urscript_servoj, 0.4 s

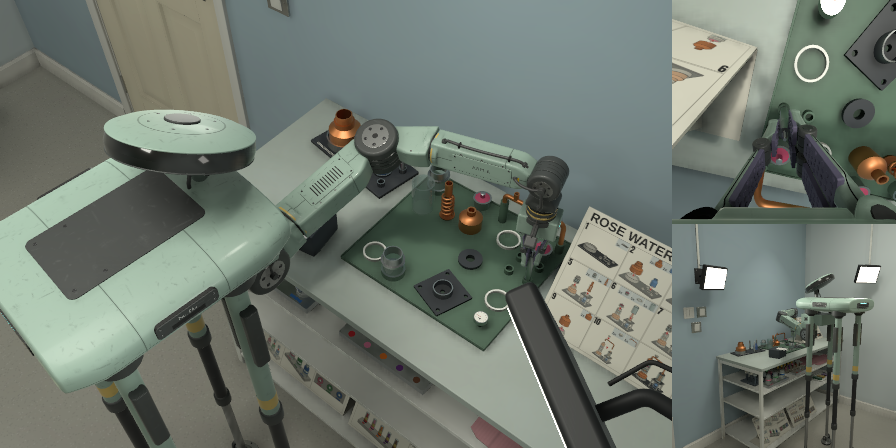R joints -2 108 94 73 -108 -92 -93, 720 -351 105, 0 0 -100, -38 92 0, 11. Torso joints 598. Base. Camera -257 -909 1442, 41 53 -75, 74 -67 -7
servoj([-0.0361, 1.8887, 1.6326, 1.2742, -1.8928, -1.6070, -1.6255])
rq_move(232)
set_torso([0.598])
set_base([0.000, 0.000, 0.0000])

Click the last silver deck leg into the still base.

servoj([-0.1541, 1.9435, 1.5681, 1.4023, -1.9394, -1.6350, -1.6524])
rq_move(255)
set_base([0.000, 0.000, 0.0002])
